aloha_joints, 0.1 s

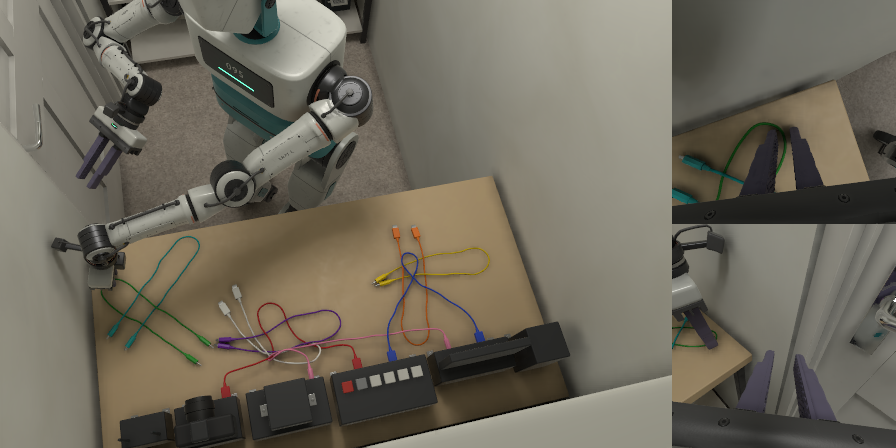R joints 29 44 -49 141 -1 -93 64, 488 -202 949, 86 -7 -50, -8 -100 0, 28. L joints 75 -16 -48 19 46 -81 -23, 629 -37 834, 10 -14 -98, -80 -61 0, 18. Torso joints 343. Base. Camera 688 590 2255, -33 -18 -93, -59 81 5
[1.310, -0.287, -0.846, 0.339, 0.810, -1.409, -0.394, 0.14, 0.500, 0.775, -0.848, 2.465, -0.024, -1.618, 1.120, 0.22, 0.343, 0.000, 0.000, 0.000]

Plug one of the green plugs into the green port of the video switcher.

[1.313, -0.289, -0.845, 0.331, 0.811, -1.406, -0.397, 0.14, 0.500, 0.775, -0.849, 2.465, -0.024, -1.618, 1.120, 0.22, 0.343, 0.000, 0.000, 0.000]
